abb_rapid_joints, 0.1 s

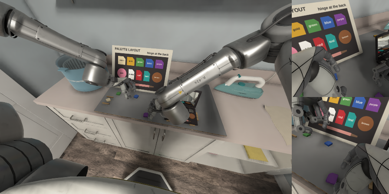R joints 107 32 -107 129 -146 57 -33, 453 61 42, -5 42 -90, 99 12 0, 23, tips 15 23 123, 17 78 124, 7 47 80, -11 43 71. L joints 121 73 -134 124 -130 13 -74, 518 172 111, -8 -45 -89, -99 17 1, 24, tips 15 -22 122, 17 -79 124, 7 -47 80, -11 -44 72. Torso joints 726. Base. Head 11 47. Camera 134 17 524, 67 13 -73, 19 -98 0
T_ROB_R: MoveAbsJ [107.1,32.1,-107.3,128.7,-145.7,56.8,-32.5], vmax, fine, tool0;
T_ROB_R: g_MoveTo 23.3;
T_ROB_R: Set_thumb [15.1,23.2,122.6];
T_ROB_R: Set_index [17.3,77.9,124.0];
T_ROB_R: Set_middle [7.1,47.4,79.7];
T_ROB_R: Set_ring [-10.8,43.2,71.0];
T_ROB_L: MoveAbsJ [120.5,72.5,-134.2,124.3,-130.3,12.5,-74.2], vmax, fine, tool0;
T_ROB_L: g_MoveTo 24.3;
T_ROB_L: Set_thumb [15.1,-22.3,122.0];
T_ROB_L: Set_index [16.8,-78.7,123.7];
T_ROB_L: Set_middle [6.6,-47.0,80.5];
T_ROB_L: Set_ring [-11.0,-43.8,71.6];
Set_torso [725.5];
Set_base [0.0,0.0,0.0];
Set_head [11.2,46.8];

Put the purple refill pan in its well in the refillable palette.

T_ROB_R: MoveAbsJ [106.9,31.7,-107.3,128.2,-145.9,56.5,-32.8], vmax, fine, tool0;
T_ROB_R: Set_thumb [15.4,23.1,122.6];
T_ROB_R: Set_middle [7.1,47.4,79.8];
T_ROB_R: Set_ring [-10.7,43.3,70.6];
T_ROB_L: g_MoveTo 24.2;
T_ROB_L: Set_thumb [14.7,-22.3,122.0];
T_ROB_L: Set_index [16.6,-78.3,123.6];
T_ROB_L: Set_middle [6.6,-47.0,79.6];
T_ROB_L: Set_ring [-11.0,-43.7,71.7];
Set_base [0.1,-0.1,0.0];
